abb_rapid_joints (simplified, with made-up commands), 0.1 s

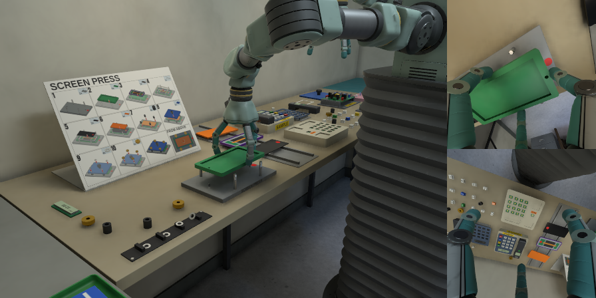R joints 101 10 -75 107 -121 129 144, 382 22 1111, 0 0 -100, 0 100 0, 142, tips 0 -82 147, 71 41 147, -71 41 147. L joints 12 95 -35 117 -119 80 -74, 305 502 872, -1 1 -100, 21 -98 -1, 105, tips 0 59 147, 53 -31 146, -53 -31 146. Torso joints 376. Base. Camera -432 1128 1229, 75 -57 -34, -61 -79 0
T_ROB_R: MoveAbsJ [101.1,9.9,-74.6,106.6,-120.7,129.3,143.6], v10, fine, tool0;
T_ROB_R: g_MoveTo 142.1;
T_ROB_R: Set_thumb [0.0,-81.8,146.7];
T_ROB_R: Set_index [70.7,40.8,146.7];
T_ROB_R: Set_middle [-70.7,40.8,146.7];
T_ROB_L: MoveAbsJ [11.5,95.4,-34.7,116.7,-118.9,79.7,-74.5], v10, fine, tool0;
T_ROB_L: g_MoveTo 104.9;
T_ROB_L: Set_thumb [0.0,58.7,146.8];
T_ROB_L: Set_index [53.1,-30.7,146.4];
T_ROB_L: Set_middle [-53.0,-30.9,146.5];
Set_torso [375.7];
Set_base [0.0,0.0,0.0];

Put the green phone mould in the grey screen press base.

T_ROB_L: MoveAbsJ [9.9,91.9,-34.7,115.5,-123.1,80.4,-73.6], v150, fine, tool0;
T_ROB_L: g_MoveTo 89.8;
T_ROB_L: Set_thumb [0.0,49.7,146.8];
T_ROB_L: Set_index [29.1,-22.9,145.3];
T_ROB_L: Set_middle [-28.3,-23.2,145.4];
